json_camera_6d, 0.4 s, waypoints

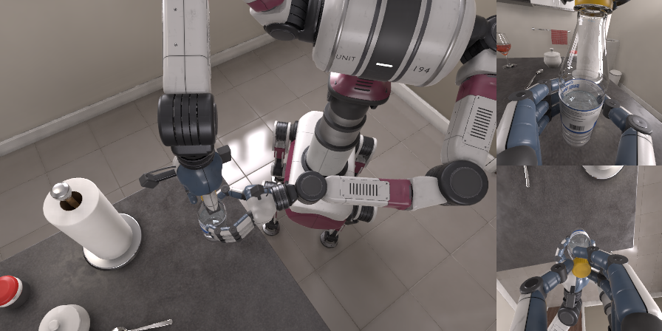R -86 59 633, -2 52 86, -44 -77 45, 21, tips 0 -17 143, 23 0 140, 0 21 147, -23 17 146. L -81 121 739, -96 29 0, -25 -83 50, 52, tips 0 37 144, 23 -31 146, 0 -32 146, -23 -33 146. Camera 790, 2 -52 -86
{"right": {"position": [-0.086, 0.059, 0.633], "rotation": [-0.896, 0.369, -0.248, -0.444, -0.773, 0.453], "gripper": 0.021, "thumb": [0.000, -0.017, 0.143], "index": [0.023, 0.000, 0.140], "middle": [0.000, 0.021, 0.147], "ring": [-0.023, 0.017, 0.146]}, "left": {"position": [-0.081, 0.121, 0.739], "rotation": [-0.147, -0.482, -0.864, -0.253, -0.826, 0.504], "gripper": 0.052, "thumb": [0.000, 0.037, 0.144], "index": [0.023, -0.031, 0.146], "middle": [0.000, -0.032, 0.146], "ring": [-0.023, -0.033, 0.146]}}

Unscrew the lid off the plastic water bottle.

{"right": {"position": [-0.082, 0.065, 0.628], "rotation": [-0.635, 0.655, -0.410, -0.772, -0.552, 0.316], "gripper": 0.007, "thumb": [0.000, 0.009, 0.130], "index": [0.023, 0.002, 0.141], "middle": [0.000, -0.002, 0.138], "ring": [-0.023, -0.002, 0.139]}, "left": {"position": [-0.081, 0.123, 0.740], "rotation": [-0.145, -0.474, -0.868, -0.257, -0.830, 0.496], "gripper": 0.037, "thumb": [0.000, 0.001, 0.131], "index": [0.023, -0.010, 0.140], "middle": [0.000, -0.012, 0.141], "ring": [-0.023, -0.013, 0.143]}}
